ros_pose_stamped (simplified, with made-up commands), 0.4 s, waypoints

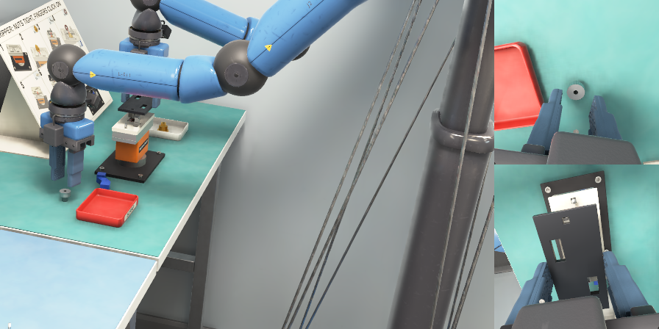R 550 -11 1014, 0 0 -100, 100 -1 0, 58. L 623 214 912, 0 0 -100, 93 -36 0, 32. Base. Camera 120 1462 1541, 11 -91 -39, -98 -17 12
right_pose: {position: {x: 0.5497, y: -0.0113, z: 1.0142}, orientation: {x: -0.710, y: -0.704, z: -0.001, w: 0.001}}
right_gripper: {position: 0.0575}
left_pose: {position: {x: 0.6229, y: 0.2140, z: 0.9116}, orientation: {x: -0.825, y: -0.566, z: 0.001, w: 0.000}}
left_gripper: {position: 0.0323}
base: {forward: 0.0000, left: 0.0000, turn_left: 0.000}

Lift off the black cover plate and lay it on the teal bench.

right_pose: {position: {x: 0.4948, y: -0.0772, z: 1.0081}, orientation: {x: -0.713, y: -0.701, z: 0.001, w: 0.000}}
right_gripper: {position: 0.0476}
left_pose: {position: {x: 0.6090, y: 0.1697, z: 0.9683}, orientation: {x: -0.961, y: -0.276, z: 0.000, w: 0.000}}
base: {forward: -0.0002, left: 0.0003, turn_left: 0.000}
